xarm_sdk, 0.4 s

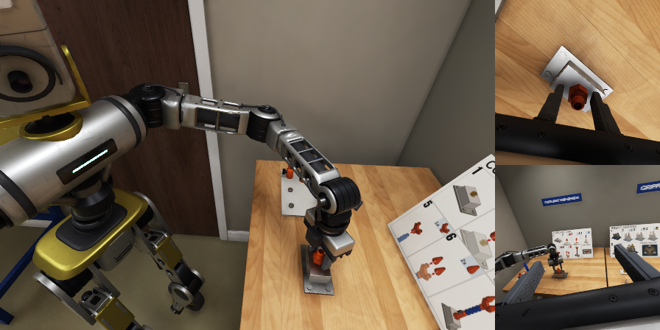R 237 -291 507, 82 56 -10, 57 -82 9, 110. L 549 180 61, 0 0 -100, 77 -64 0, 42. Base. Camera 555 -197 624, -36 68 -64, 89 46 -1
right.set_servo_cartesian([236.7, -291.1, 507.0, 138.1, -82.2, 76.5])
right.set_gripper_position(850)
left.set_servo_cartesian([548.6, 180.3, 60.9, -179.9, 0.0, 50.0])
left.set_gripper_position(326)
base.move(0.0, 0.0, 0.0)

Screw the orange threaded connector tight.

right.set_servo_cartesian([236.7, -290.9, 507.1, 138.0, -82.2, 76.5])
left.set_servo_cartesian([548.7, 180.4, 60.9, -179.9, 0.0, 100.3])
base.move(-0.2, -0.1, 0.0)
